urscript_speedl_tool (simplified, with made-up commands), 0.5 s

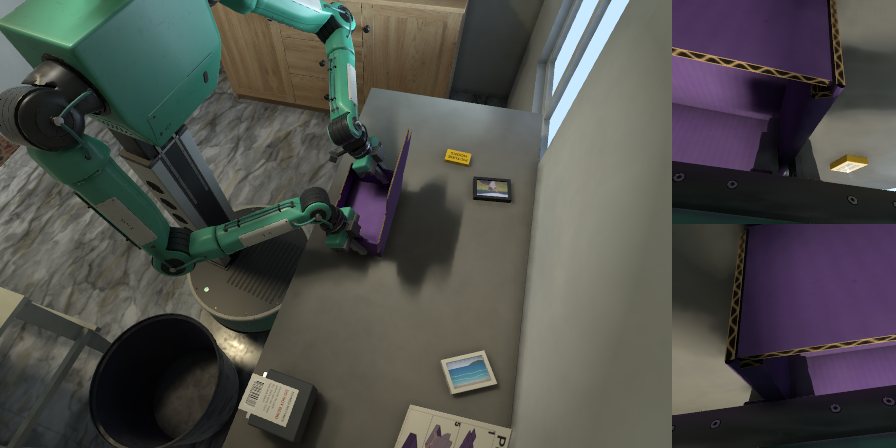R -8 965 502, 52 84 -15, 30 -2 95, 9. L 68 941 724, 53 83 -16, 30 -1 95, 10. Base. Camera 1812, -7 85 52, 100 9 0

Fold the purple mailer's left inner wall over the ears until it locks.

right: speedl(in_tool([0.000, 0.000, 0.000, 0.00, 0.00, 0.00]), a=5)
right: rq_move(245)
left: speedl(in_tool([0.026, 0.007, 0.043, -0.08, -0.01, 0.08]), a=5)
left: rq_move(236)
set_base([0.000, 0.000, 0.000])
